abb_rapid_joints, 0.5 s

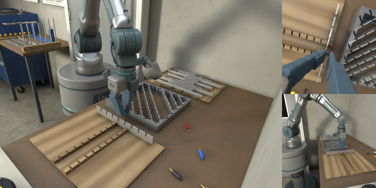R joints 20 29 102 0 49 -24, 536 -185 894, -1 1 -100, -6 100 1, 11. Torso joints 96. Base. Camera 954 -576 1273, -59 66 -47, 72 69 6
MoveAbsJ [20.2,28.5,102.4,0.4,49.3,-24.1], vmax, fine, tool0;
g_MoveTo 11.0;
Set_torso [95.8];
Set_base [0.0,0.0,0.0];

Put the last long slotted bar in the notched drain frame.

MoveAbsJ [20.7,29.5,102.7,-0.3,48.0,-25.4], vmax, fine, tool0;
Set_base [0.1,-0.1,0.0];
